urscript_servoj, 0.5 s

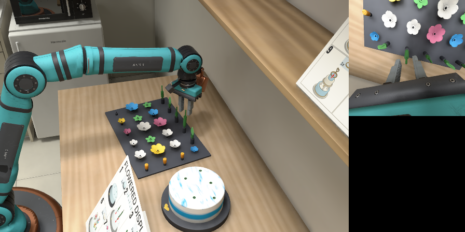R joints -15 19 80 -1 82 -33, 814 202 121, -2 -2 -100, -75 66 0, 29. Camera 670 -948 982, 7 79 -61, 100 -8 1
servoj([-0.2667, 0.3239, 1.4027, -0.0168, 1.4308, -0.5767])
rq_move(187)

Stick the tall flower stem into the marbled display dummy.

servoj([-0.2668, 0.3337, 1.4715, -0.0197, 1.3558, -0.5743])
rq_move(201)
